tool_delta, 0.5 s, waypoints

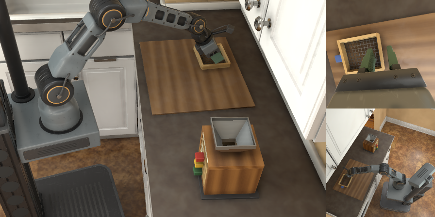R 242 970 1282, 56 83 9, 17 0 -98, 32. Base. Camera 1043, 2 70 71, 100 -3 0

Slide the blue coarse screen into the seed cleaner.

R488497533501500499500
